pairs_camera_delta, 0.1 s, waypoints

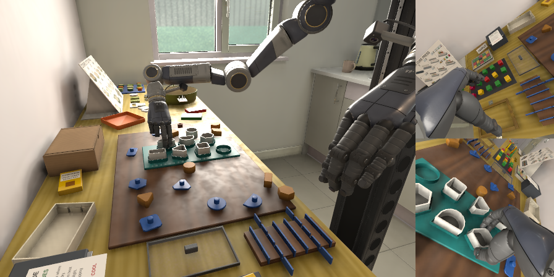R -148 8 888, 0 91 41, 27 39 -88, 40, tips 15 18 125, 24 73 126, 6 73 126, -10 43 56, -22 42 51. L 212 40 346, 1 91 41, 92 -17 36, 96, tips 15 12 123, 21 -106 124, 4 -106 125, -13 -107 122, -28 -104 102. Base. Camera 1278, -1 -91 -41

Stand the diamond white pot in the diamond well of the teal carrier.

R: position x=+0 y=-1 z=+0 rotation rx=+0.0 ry=-0.2 rz=-0.5 grip=+6 thumb thumb_x=+0 thumb_y=-3 thumb_z=+0 index index_x=+0 index_y=+4 index_z=+0 middle middle_x=+0 middle_y=+3 middle_z=+0 ring ring_x=+0 ring_y=+0 ring_z=+0 little little_x=+1 little_y=-1 little_z=+1 | L: position x=+1 y=+0 z=+0 rotation rx=+0.0 ry=+0.0 rz=+0.1 | base forward=+0 left=+0 turn_left=+0.0
